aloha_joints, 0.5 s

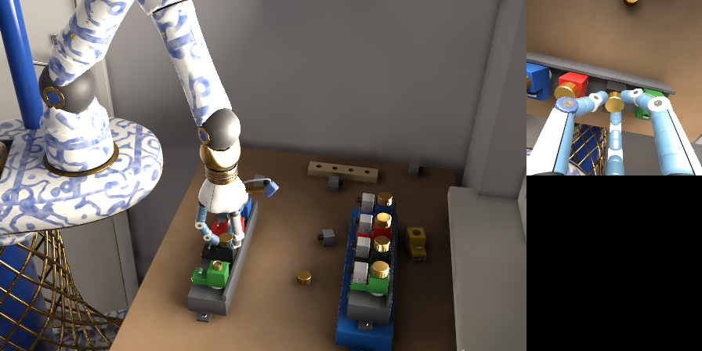R joints 25 28 -17 124 17 31 70, 352 -238 917, 1 1 -100, -58 -82 -2, 22, tips 0 -19 146, 17 8 146, -15 12 146. Torso joints 586. Base. Camera 301 -1218 1758, 10 81 -58, 99 -13 0
[0.445, 0.481, -0.292, 2.158, 0.300, 0.537, 1.222, 0.15, 0.000, -0.019, 0.146, 0.017, 0.008, 0.146, -0.015, 0.012, 0.146, 0.586, 0.000, 0.000, 0.000]

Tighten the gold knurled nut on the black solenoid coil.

[0.358, 0.494, -0.390, 2.156, 0.378, 0.557, 1.514, 0.05, 0.000, 0.001, 0.136, -0.011, 0.000, 0.129, 0.005, -0.012, 0.129, 0.586, 0.000, 0.000, 0.000]
